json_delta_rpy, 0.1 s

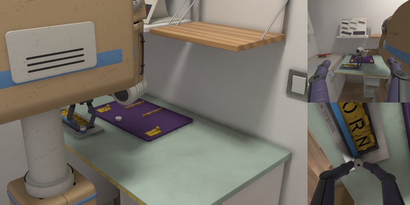R 309 -277 39, -1 0 -100, -41 -91 0, 18, tips 0 -18 146, 0 17 146. L 249 232 444, 12 -99 -7, -99 -12 2, 126, tips 0 75 146, 0 -74 147. Base. Camera -781 311 614, 70 -61 -37, -66 -75 -1

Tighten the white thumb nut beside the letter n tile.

{"right": {"grip": 0.03, "thumb": {"thumb_x": 0.0, "thumb_y": -8.6, "thumb_z": 3.5}, "index": {"index_x": 0.0, "index_y": 11.5, "index_z": 5.0}}}
